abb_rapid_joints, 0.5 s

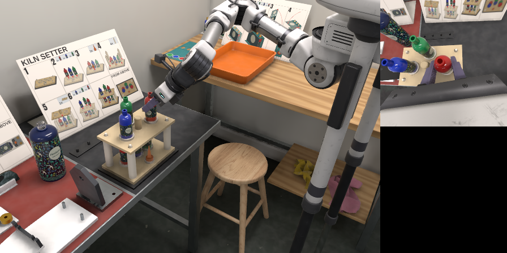R joints 5 107 -92 123 -119 86 101, 599 393 992, 62 24 -74, 35 -94 0, 35. Torso joints 634. Camera -136 999 1564, 56 -60 -57, -72 -69 3
MoveAbsJ [4.8,106.7,-92.1,122.7,-118.7,85.8,101.4], vmax, fine, tool0;
g_MoveTo 35.1;
Set_torso [634.3];

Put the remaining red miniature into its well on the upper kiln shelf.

MoveAbsJ [4.6,106.2,-92.8,122.9,-119.5,85.6,101.9], vmax, fine, tool0;
g_MoveTo 0.0;
